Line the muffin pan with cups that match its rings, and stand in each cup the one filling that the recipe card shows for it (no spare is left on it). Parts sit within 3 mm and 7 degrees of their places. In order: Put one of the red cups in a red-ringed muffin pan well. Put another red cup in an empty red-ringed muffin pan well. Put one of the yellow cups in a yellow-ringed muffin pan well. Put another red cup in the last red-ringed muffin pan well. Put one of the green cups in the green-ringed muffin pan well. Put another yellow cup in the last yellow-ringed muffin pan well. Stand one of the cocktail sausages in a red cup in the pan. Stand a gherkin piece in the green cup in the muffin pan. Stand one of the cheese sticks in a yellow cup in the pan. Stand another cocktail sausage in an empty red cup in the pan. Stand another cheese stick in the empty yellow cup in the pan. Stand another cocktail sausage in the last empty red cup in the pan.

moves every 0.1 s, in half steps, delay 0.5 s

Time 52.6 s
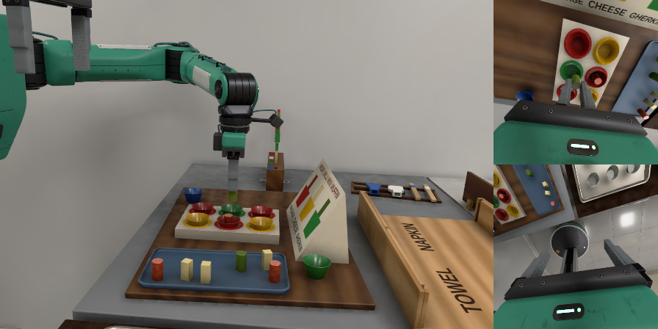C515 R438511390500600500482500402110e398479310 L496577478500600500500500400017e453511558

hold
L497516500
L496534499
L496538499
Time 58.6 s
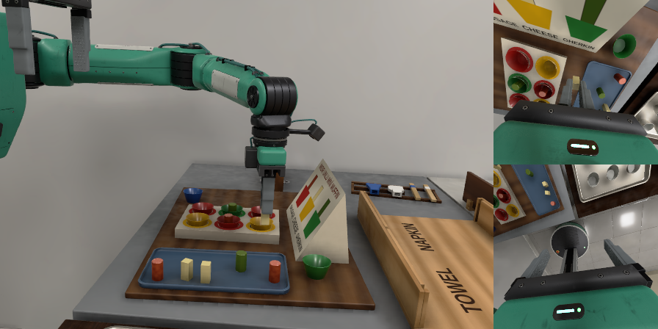C515 R438511390500600500482500402110e398479310 L513577446501600500505500400014e465512525

L499502502
hold
L497498500
hold
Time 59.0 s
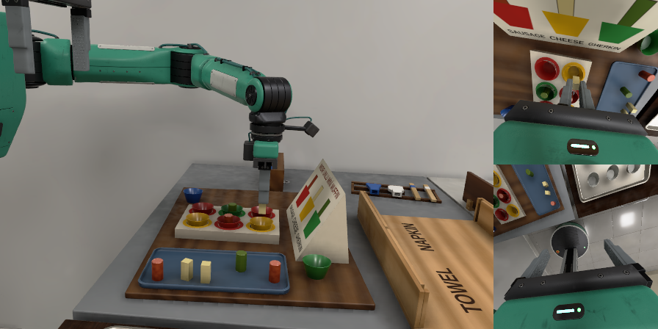C515 R438511390500600500482500402110e398478310 L513578461501600500495500400014e462512538

L497502500
L496516499
L496532499
L496536499
L497532500
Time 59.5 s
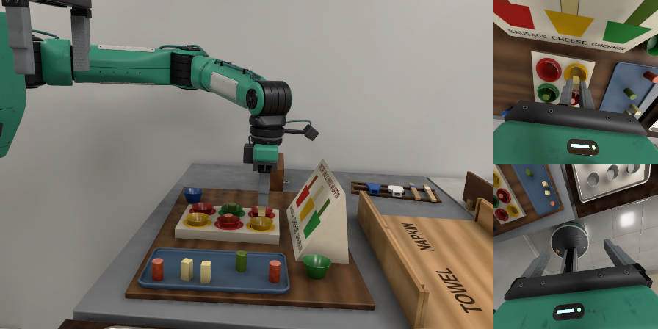C515 R438511390500600500482500402110e398478310 L512579462500600500494500400014e462513538

L497520500
L497508500498500499507
L497502500
hold
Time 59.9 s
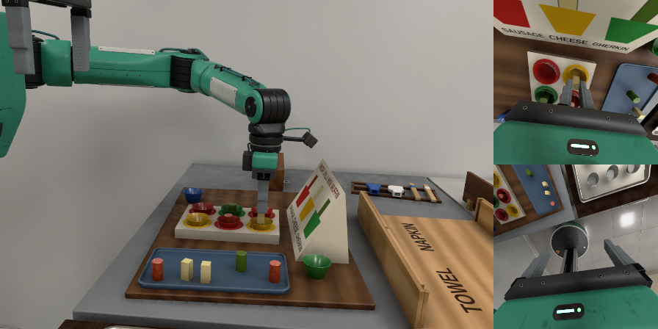C515 R438511389500600500482500402110e398478310 L512584462500600500494500400014e462515538

hold
hold
hold
L499484502
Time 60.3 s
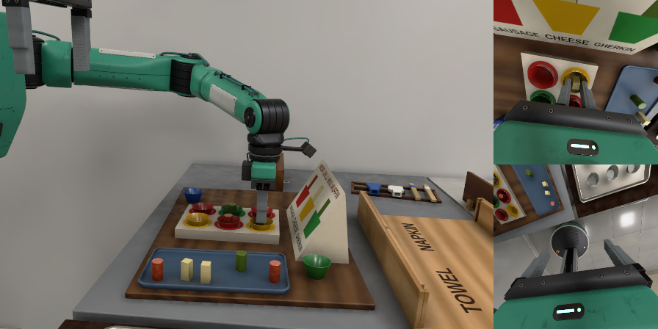C515 R438511389500600500482500402110e398478310 L512588462500600500494500400021e462518538

L498470499500500500509
L500462479
Re503502503 L502462457e512480455
L505472433500498500500
L506486416500496500500
L507496409500496500500
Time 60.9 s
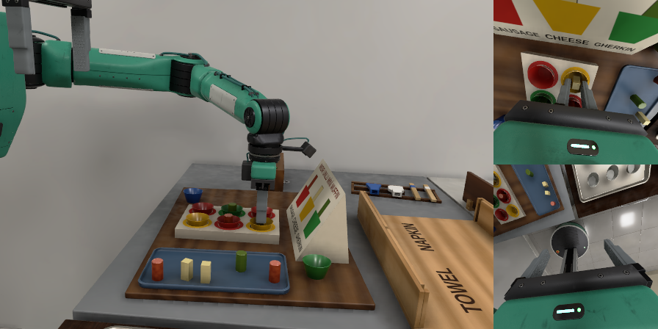C515 R438511389500600500482500402110e398478310 L512588462500600500494500400021e462518538

L507498409
L507498409500498500500e504502400
L506498410500496500500
L506500413
